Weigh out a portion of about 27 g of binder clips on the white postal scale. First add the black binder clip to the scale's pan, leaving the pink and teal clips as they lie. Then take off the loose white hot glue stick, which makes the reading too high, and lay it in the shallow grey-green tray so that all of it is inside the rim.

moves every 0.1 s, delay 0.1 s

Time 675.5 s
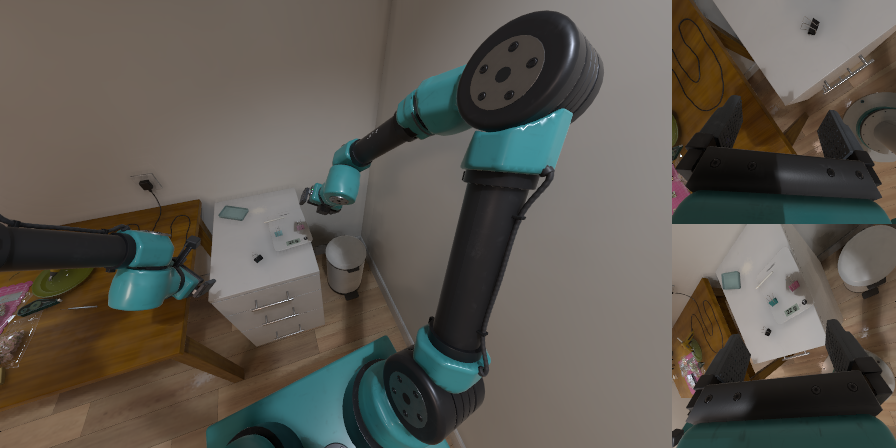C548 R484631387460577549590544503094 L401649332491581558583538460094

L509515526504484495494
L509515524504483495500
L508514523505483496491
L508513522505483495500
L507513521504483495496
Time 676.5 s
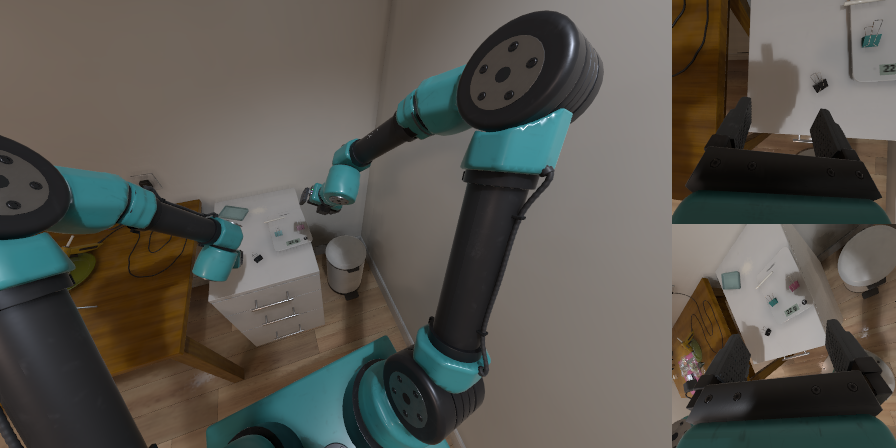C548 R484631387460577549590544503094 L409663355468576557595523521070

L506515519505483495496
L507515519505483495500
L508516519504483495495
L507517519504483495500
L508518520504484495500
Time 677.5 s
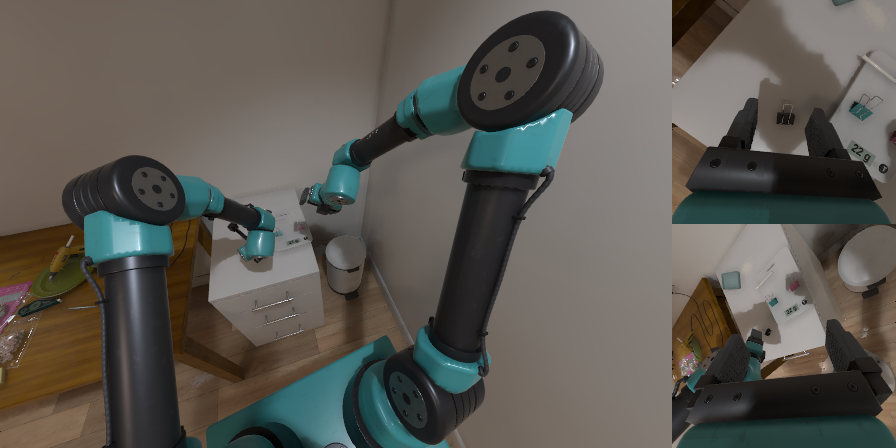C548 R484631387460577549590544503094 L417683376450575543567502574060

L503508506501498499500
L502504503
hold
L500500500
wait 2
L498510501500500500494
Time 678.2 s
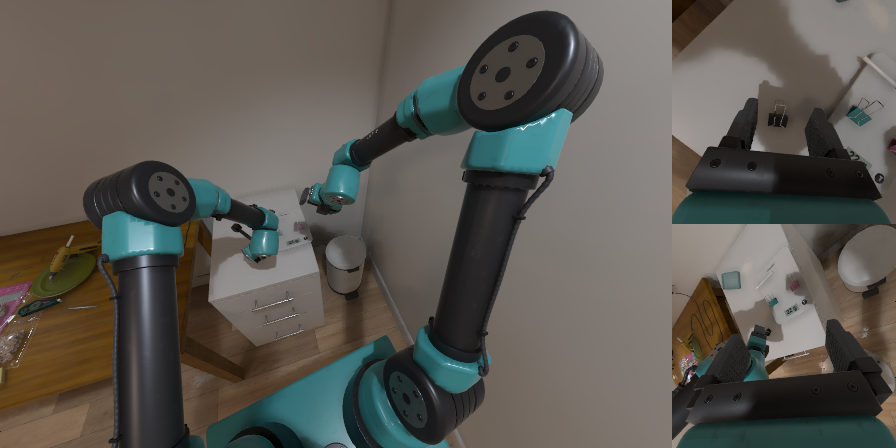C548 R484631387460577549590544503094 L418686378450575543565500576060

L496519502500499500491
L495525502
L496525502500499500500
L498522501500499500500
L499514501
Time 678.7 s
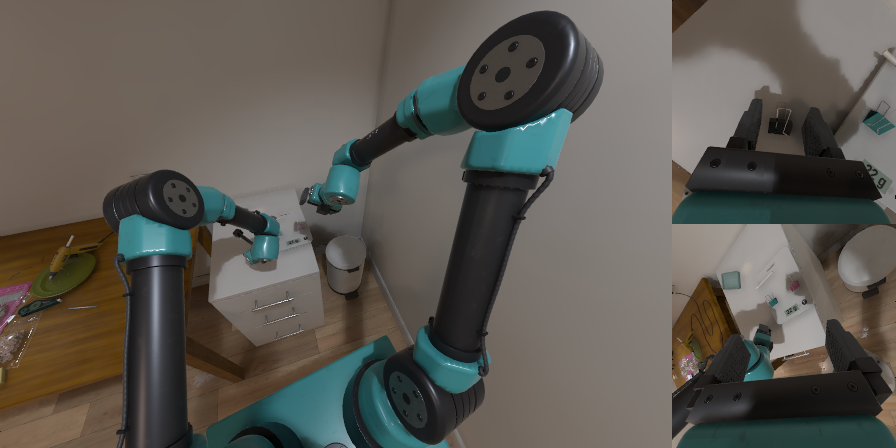C548 R484631387460577549590544503094 L416695379449575542564500577051

L500506500
hold
hold
hold
L500500500500500500476
hold
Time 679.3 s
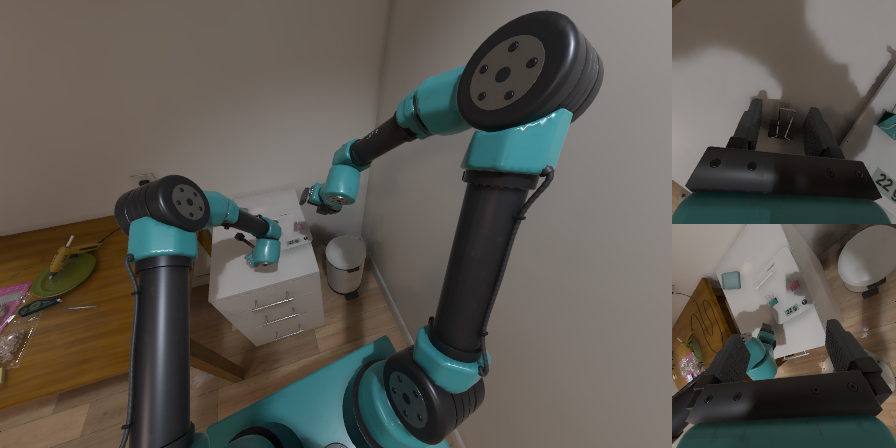C548 R484631387460577549590544503094 L416699379449575542563500577051

hold
hold
hold
hold
L500500500500500500494
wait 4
L500491500
L501480501
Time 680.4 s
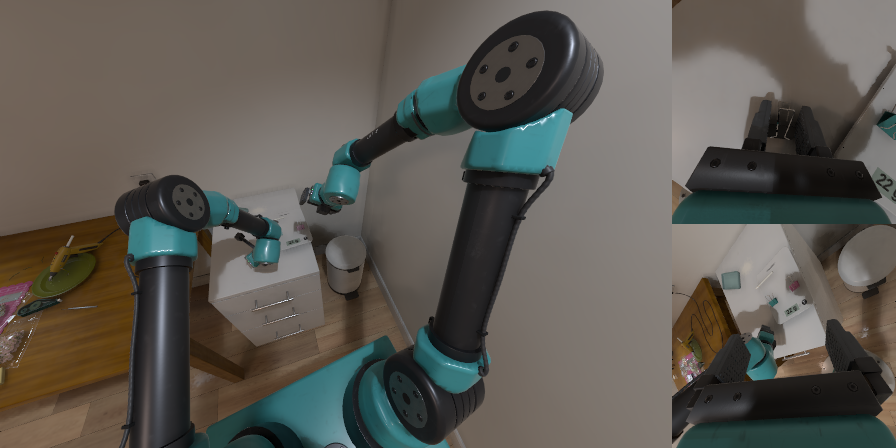C548 R484631387460577549590544503094 L416699379449575542563500577032

L504469506500502500500
L508463513500505500500
L516466524500508500500
L523473535500511500500
L527486541500512500500
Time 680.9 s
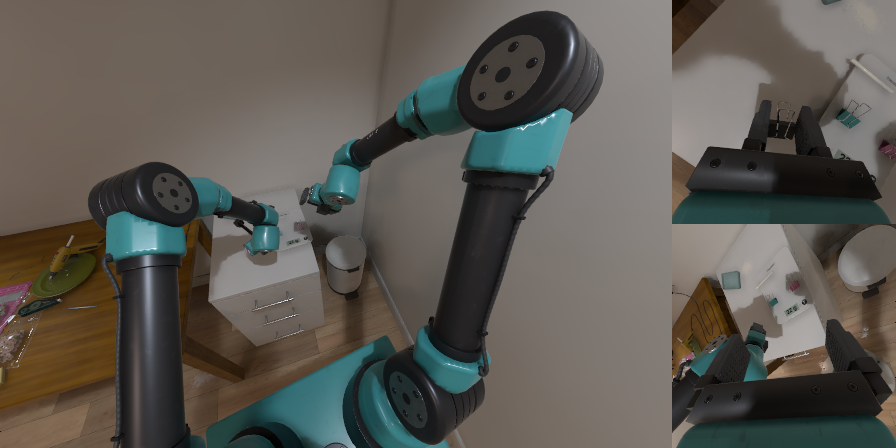C548 R484631387460577549590544503094 L420683385452575545569500573032

L529494545500513500500
L530499546501513500500
L530499546501514500500
L531500545500514500500
L530501545501513500500
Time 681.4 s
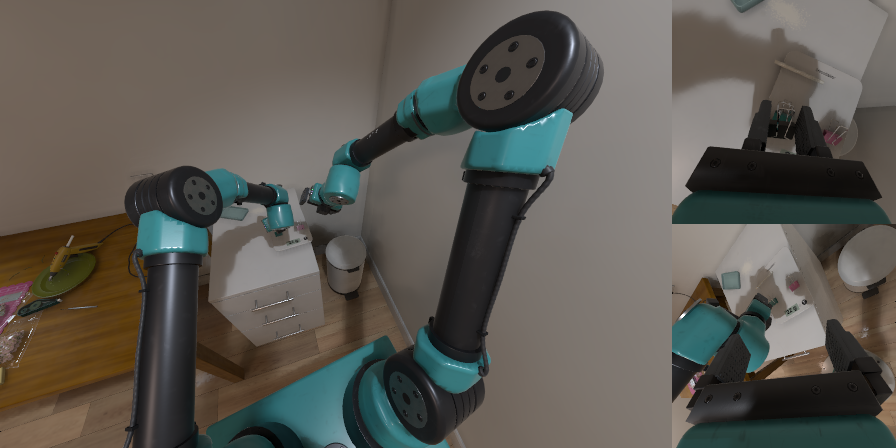C548 R484631387460577549590544503094 L437679411465575556585501552032

L528505543501512500500
L526509540500510499500
L520513531501508499500
L513516519501505500500
L506515509
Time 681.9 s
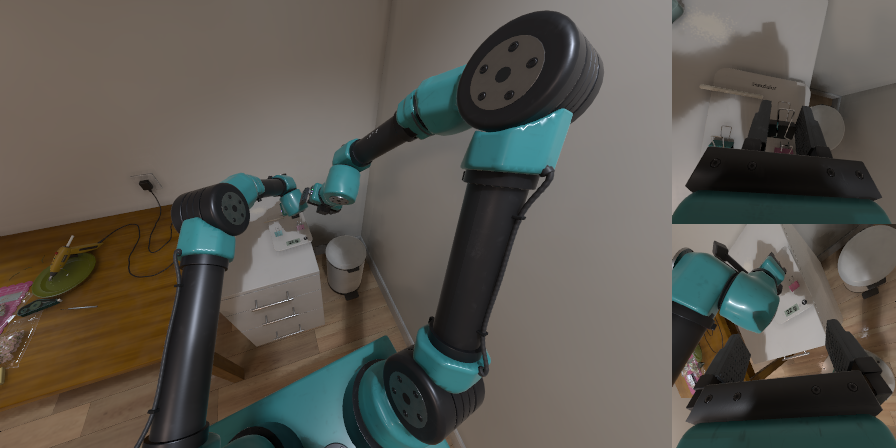C548 R484631387460577550590544503094 L451683431476575562593500536032

L502510504500501500500
hold
hold
hold
L501506501
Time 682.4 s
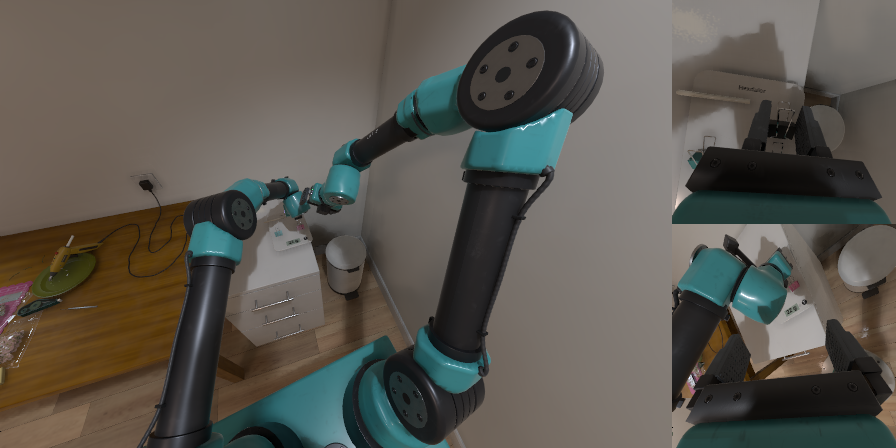C548 R484631387460577549590544503094 L452687433477575562594500535032

L502512502
L502514502
L501513502
L500511502
L500509501
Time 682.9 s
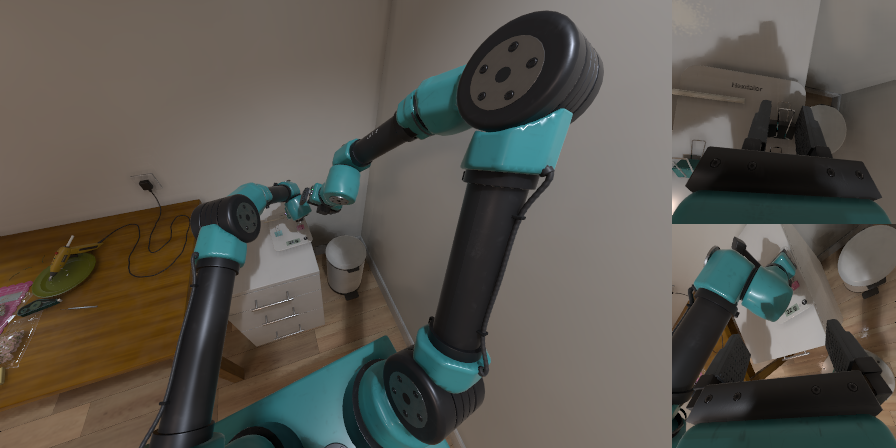C548 R484631387460577549590544503094 L452692434477575562594500535032

hold
hold
hold
L501500500500500500514
hold
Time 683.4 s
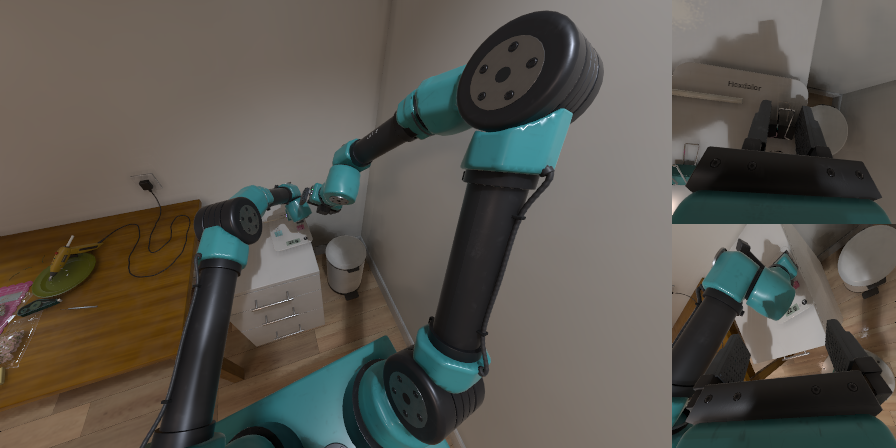C548 R484631387460577549590544503094 L452695434477575562594500535032

hold
hold
hold
hold
L499491500
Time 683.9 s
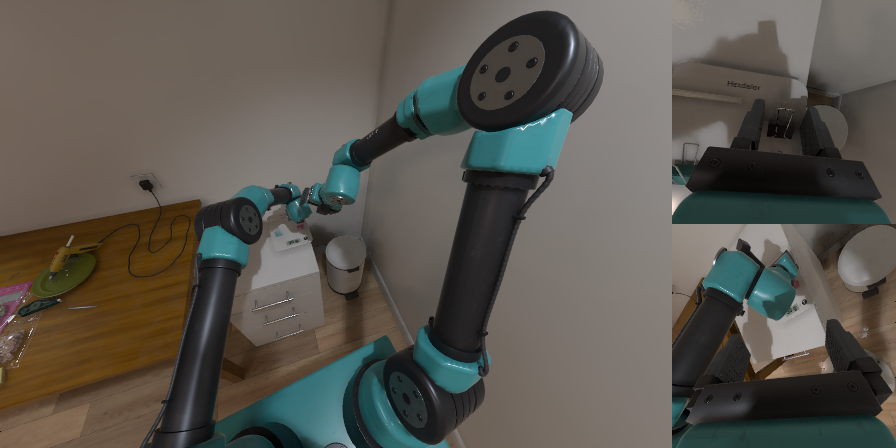C548 R484631387460577549590544503094 L453695434477575562594500535046

L497482499501501500500
L496478499504504503500
L495481498506508505500
L494484498507512504500
L492488498507515503500
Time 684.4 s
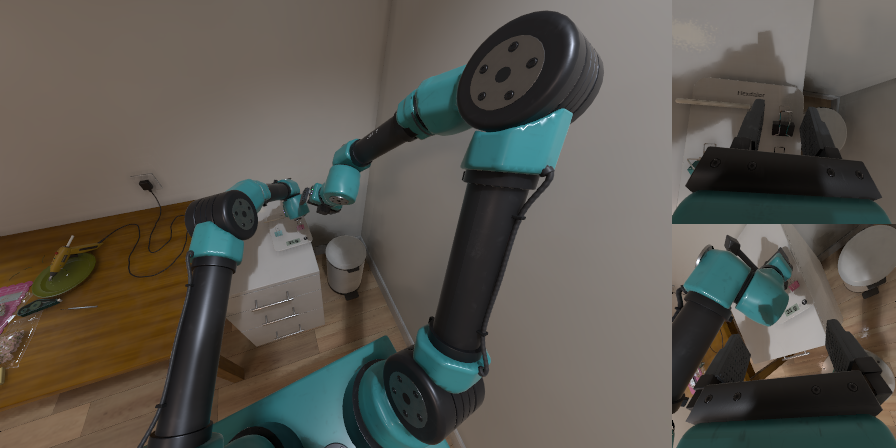C548 R484631387460577549590544503094 L451686434480570569596502526046

L492491498505517501500
L492492499504518499500
L491495499502518497500
L492497497501518496500
L493498498500514496500
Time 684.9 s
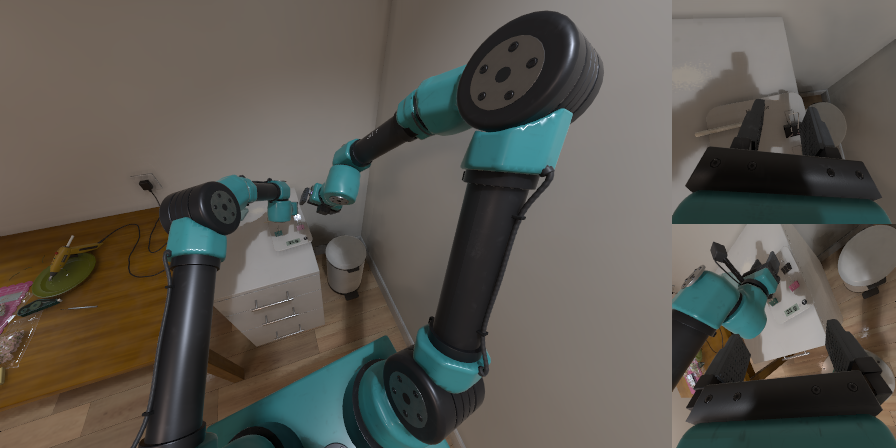C548 R484631387460577549590544503094 L447681433502564577600500497046

L496497500501510497500
L495498500502508497500
L496499500501508497500
L495499499502510496500
L495498498502514495500
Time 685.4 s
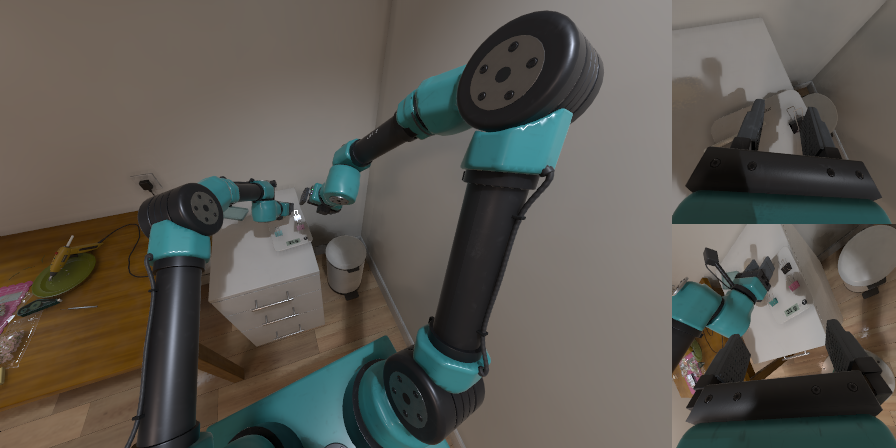C548 R484631387460577549590544503094 L444680432522562575597494477046

L491499498503516494500
L492499498504518494497
L490500498505518495500
L491499498505517496496
L492500497505517497500
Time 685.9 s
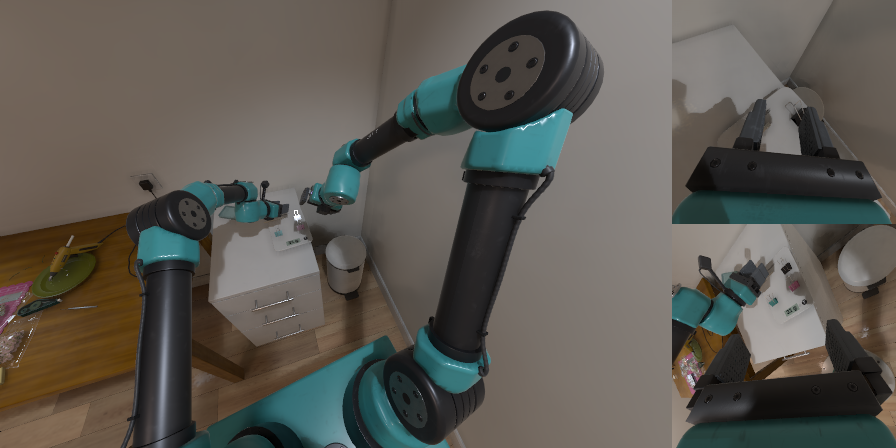C548 R484631387460577549590544503094 L440680431549554568585488448043

L492500497505518498500
L490501497505518499500
L490501497504518501495
L490501497503518503500
L490502497502517505500
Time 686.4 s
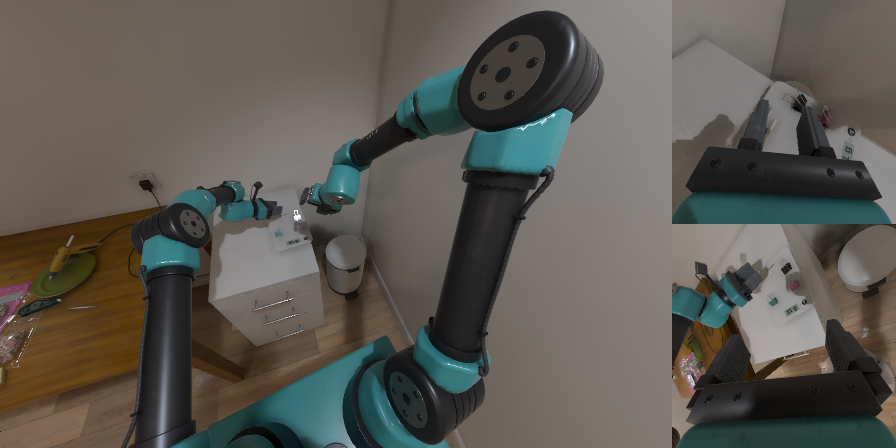C548 R484631387460577549590544503094 L435680430571547552562491422036

L489503497501516507500
L488503497500514509496
L489505498499511510500
L492505499499507509500
L495506499499504506500
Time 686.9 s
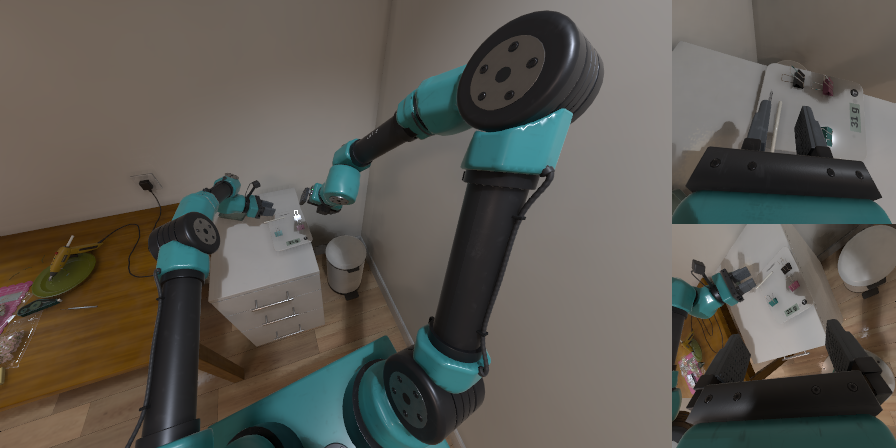C548 R484631387460577549590544503094 L429681428576557531539499408032

L497506499
L498505500
hold
L500500500
hold
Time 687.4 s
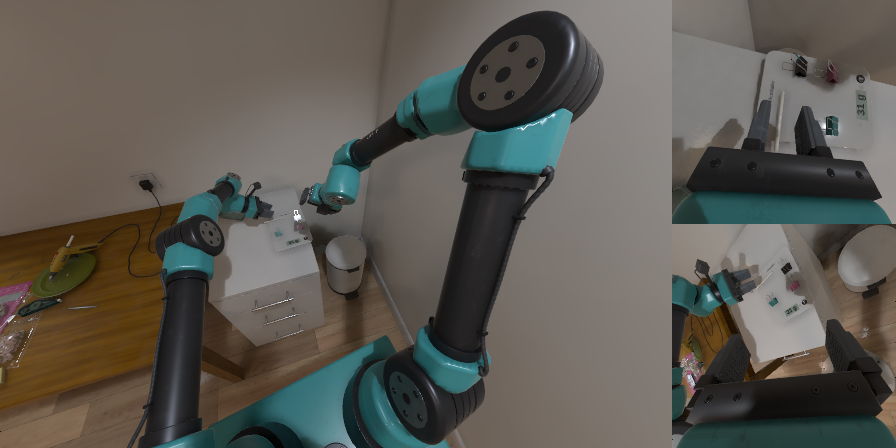C548 R484631387460577549590544503094 L427684428574561528535500407032

hold
L504507502500500500496
L508515503500500500492
L508521503500499500500
L506522502
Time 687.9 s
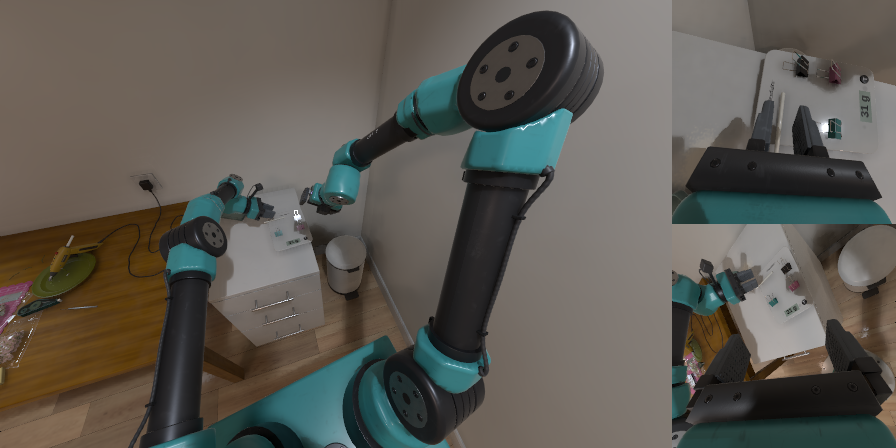C548 R484631387460577549590544503094 L429688429574561528536500407024

L504518501
L502512501
L500506500
hold
hold
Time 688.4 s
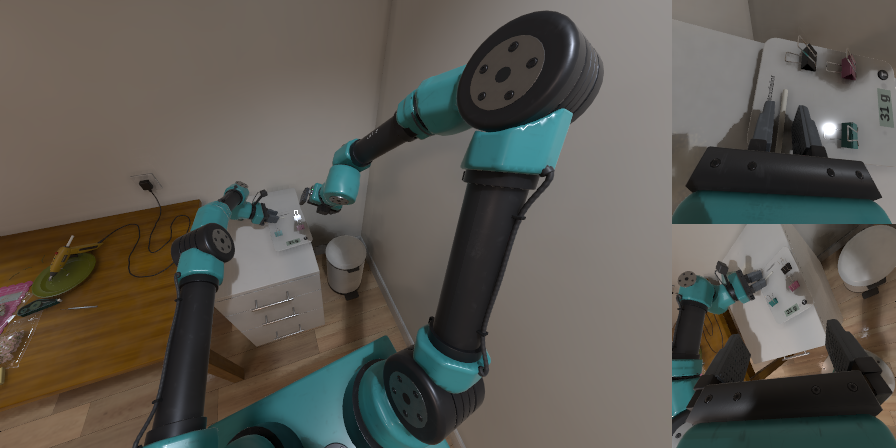C548 R484631387460577549590544503094 L431695429574561529536500407024

hold
L500500500500500501476
hold
hold
hold
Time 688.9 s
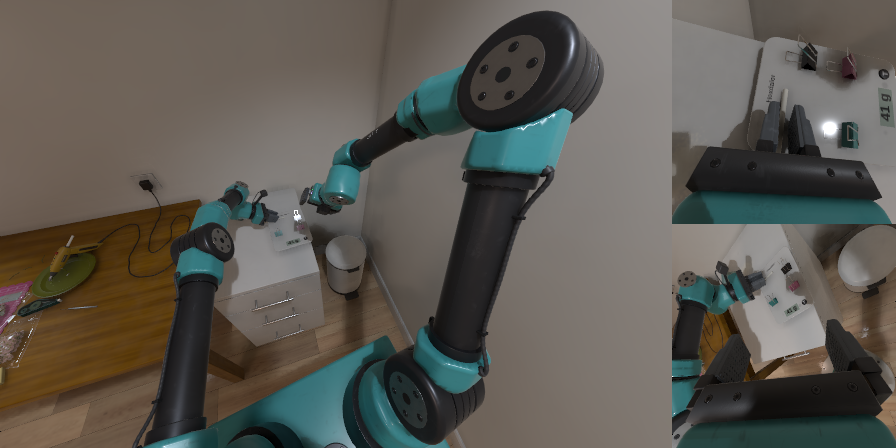C548 R484631387460577549590544503094 L431695429573562529536501407010

hold
hold
hold
hold
L498491501
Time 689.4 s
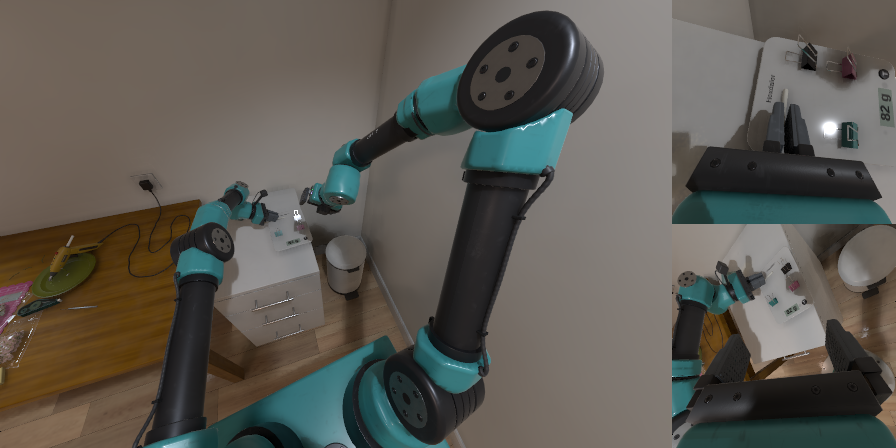C548 R484631387460577549590544503094 L431695429573562529536501407006

L495483502500499499500
L488480504501496496500
L482483505502492493500
L479487505502488491500
L479492506501485490500
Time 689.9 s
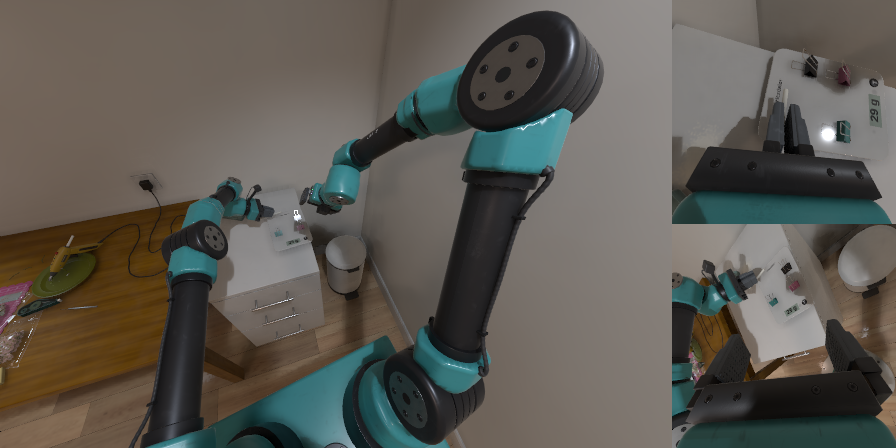C548 R484631387460577549590544503094 L426687430574557534542500409006

L480495506501484491500
L482497506500483493500
L482498505499483494500
L483498505498483494500
L484499505497482495500
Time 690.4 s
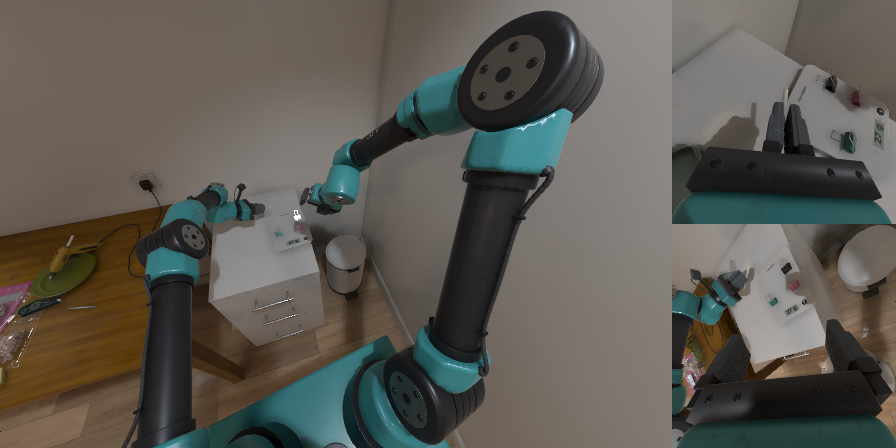C548 R484631387460577549590544503094 L416685434568546557567492426006

L485499505496482496500
L486501504496483497500
L486500504496482498500
L486500505496482498500
L487500505496482499500
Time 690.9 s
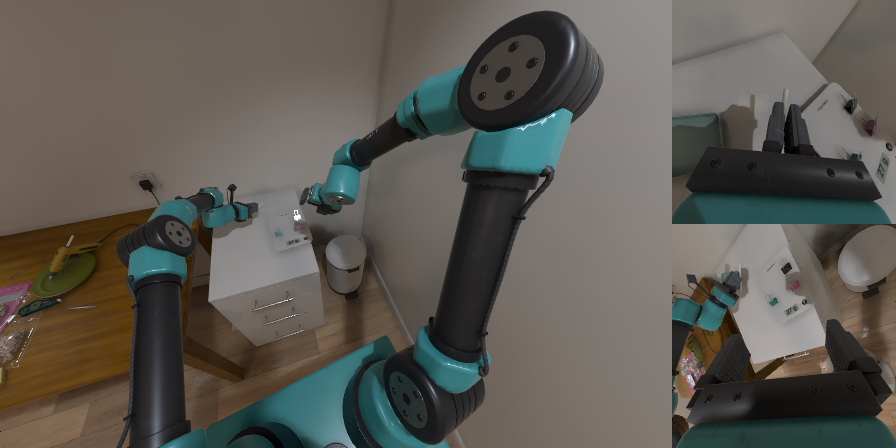C548 R484631387460577549590544503094 L407685436549547574587482454006

L487500504496482499500
L487500503496482500500
L487500503496482500500
L488500504496482501500
L488501503496482501500
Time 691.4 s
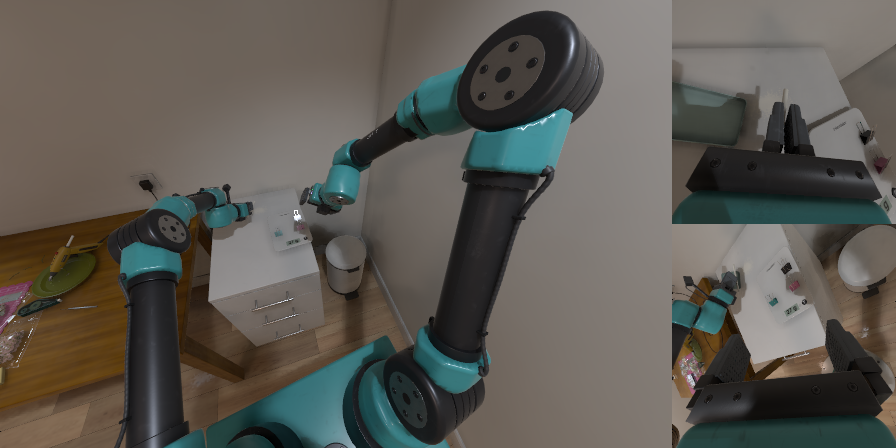C548 R484631387460577549590544503094 L399685438520553583597479490006

L488501503497482501500
L488500503498482501500
L489500502498481502500
L488500502499481502500
L488500503500482501500
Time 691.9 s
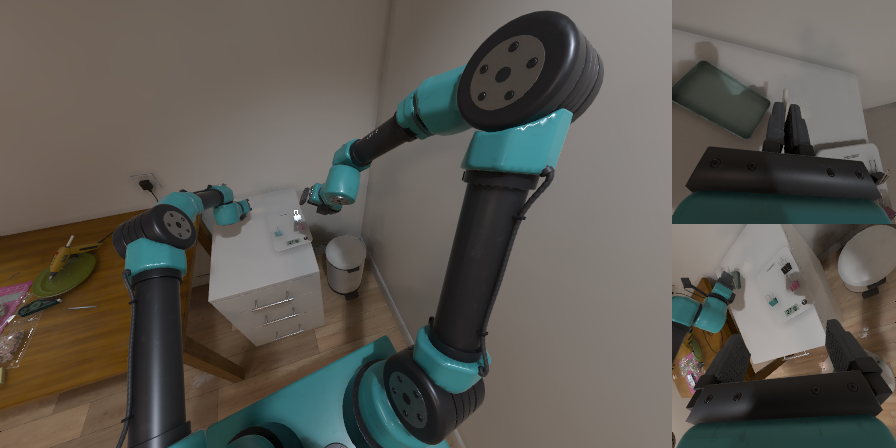C548 R484631387460577549590544503094 L393685440490556582595481525006

L487500503501482500500
L487500502502481500500
L486500502502481500500
L486500502502482500500
L486500502502482499500
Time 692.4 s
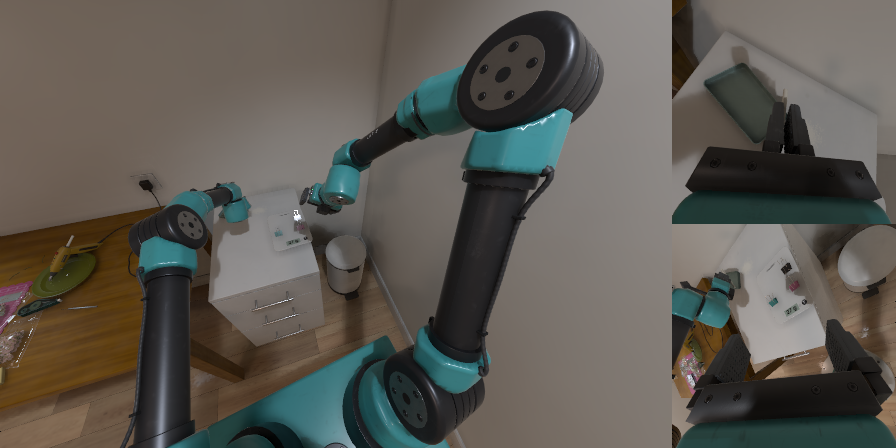C548 R484631387460577549590544503094 L385685441462555575581481555006

L486500502502481498500
L484501503502482496500
L483501503503483495500
L483502502503484494500
L483503503503485494500
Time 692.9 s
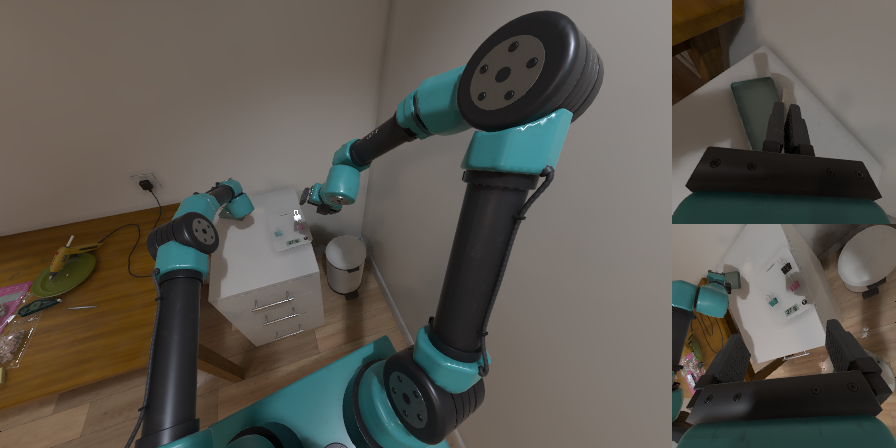C548 R484631387460577549590544503094 L378685442444555562560474576006

L484503503503489494500
L487504502503492495500
L491504501502495497500
L496505501
L497502501
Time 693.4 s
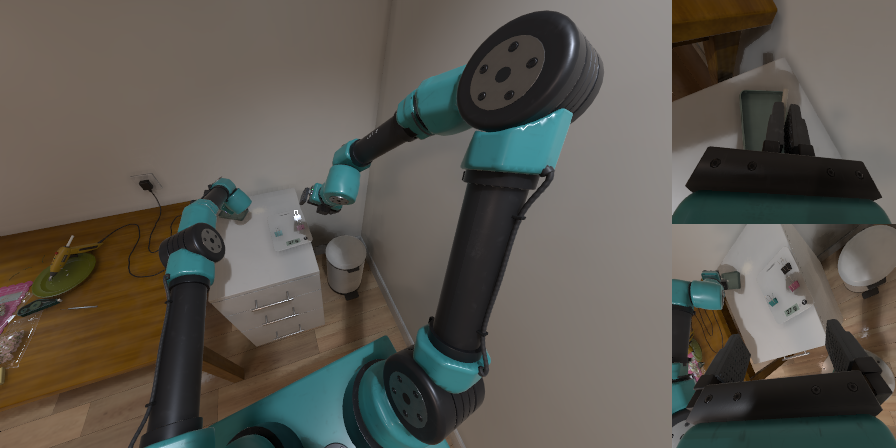C548 R484631387460577549590544503094 L370687443438558553541466585006

hold
L500500500
hold
hold
hold
L501504499498502501500
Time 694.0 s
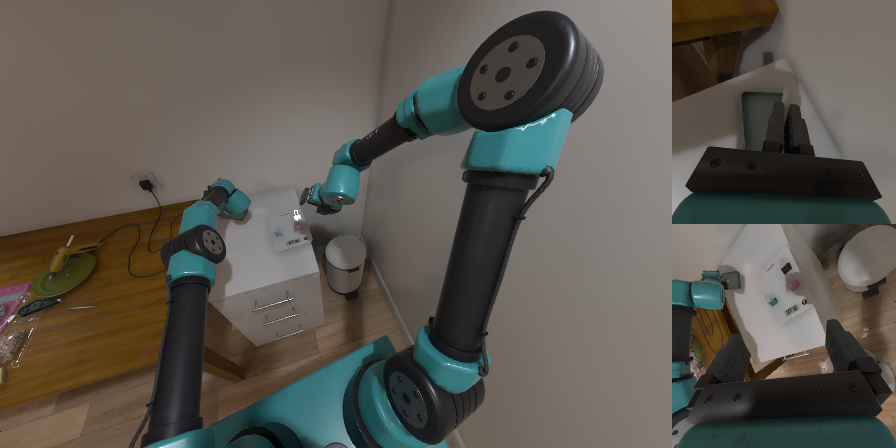C548 R484631387460577549590544503094 L370688443438558553541466585006

L503508499495503503500
L503511499492505504500
L504512500491507505500
L502513500493506504500
L502513500495504503500
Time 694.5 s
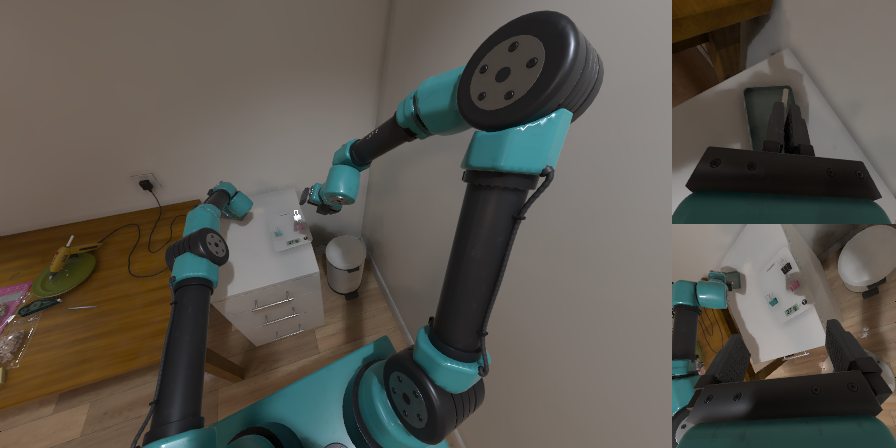C548 R484631387460577549590544503094 L371693443439560552551480584006

L501513499497502501500
L501510500
L500505500
hold
hold
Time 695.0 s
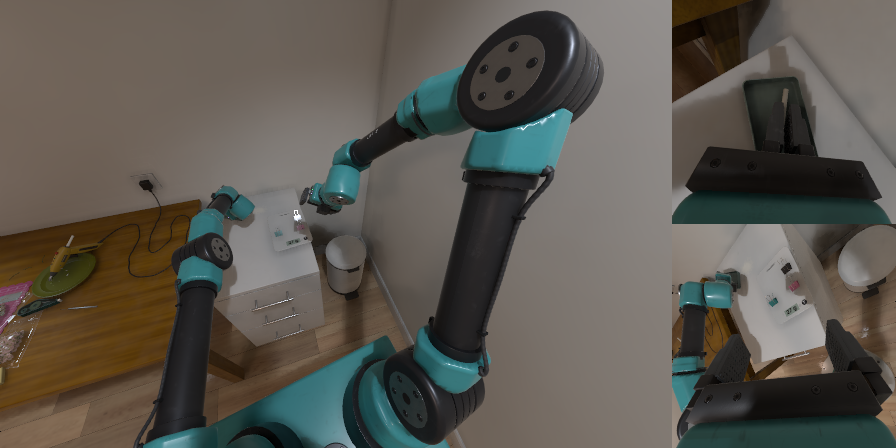C548 R484631387460577549590544503094 L372698443439561551552482583006

L500501500500500501510
L500501500500500501509
hold
L500499500
L500498500
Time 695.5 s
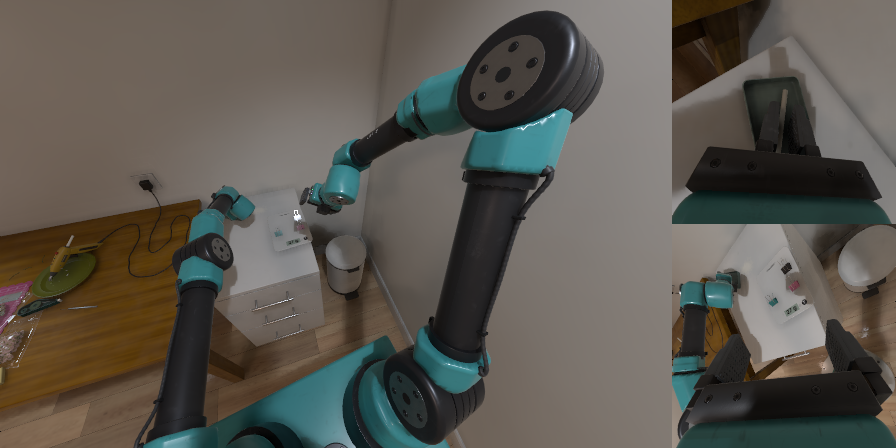C548 R484631387460577549590544503094 L372698443439560551553483583015

L501491500
L501483499499501499518
L503471496497503500500
L506463491495505500540
L511458486492507500533
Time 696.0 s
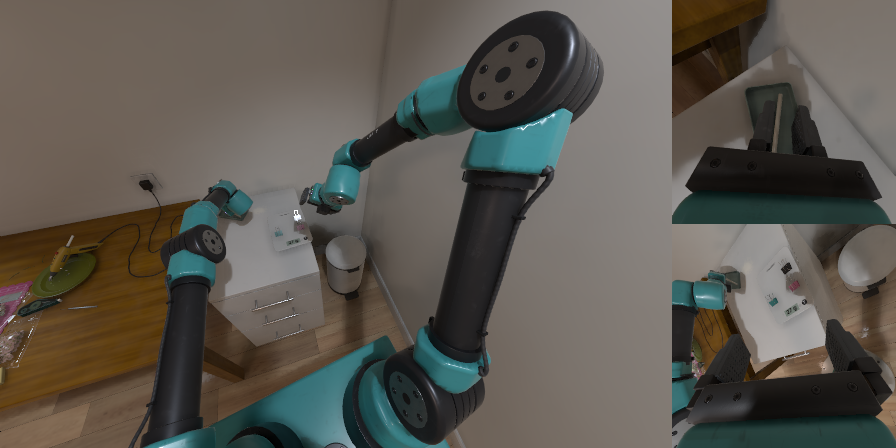C548 R484631387460577549590544503094 L373688442440562551555485582029

L514458482490509500540
L516461479490510501539
L515469478491509500540
L513477482493506500534
L509486489496503500500
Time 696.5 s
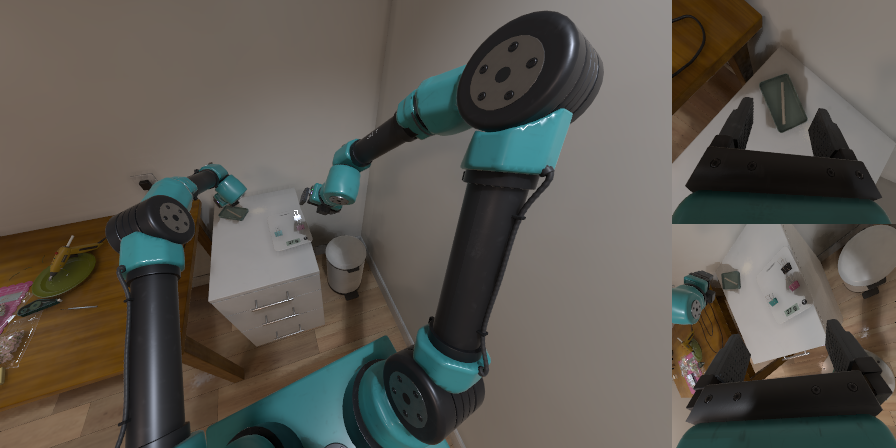C548 R484631387460577549590544503094 L381667431448570549568499573079

L505494494
L501498498
L500500500499500500500
hold
hold
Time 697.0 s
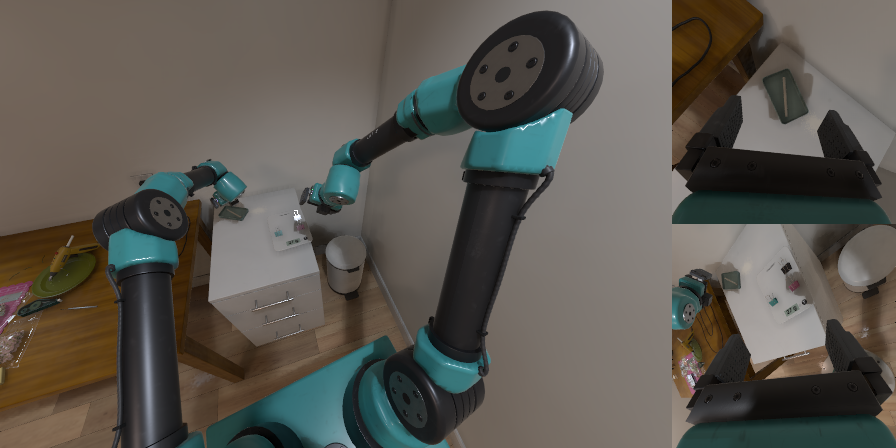C548 R484631387460577549590544503094 L382665429449571549569500572094

hold
hold
hold
hold
hold
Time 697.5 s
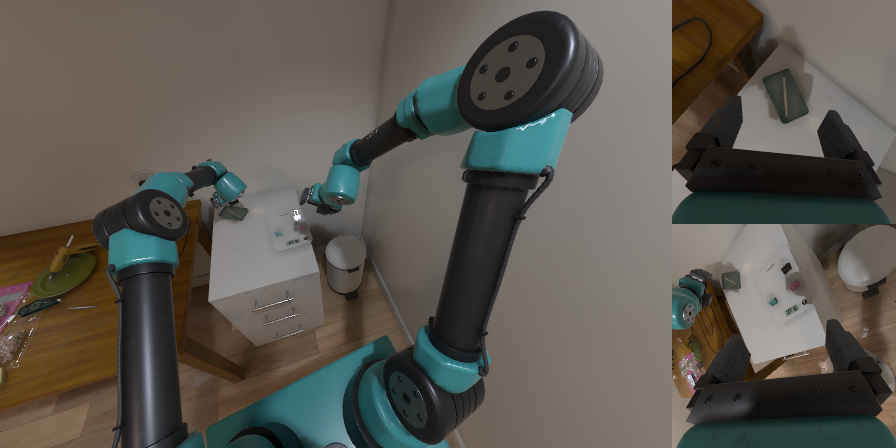C548 R484631387460577549590544503094 L382665429449571548569501572094

hold
hold
hold
hold
hold
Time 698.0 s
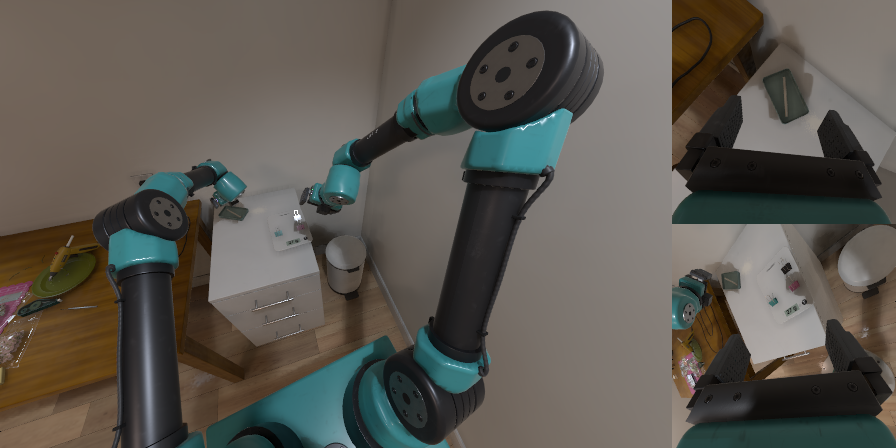C548 R484631387460577549590544503094 L382665429449571548569500572094

done
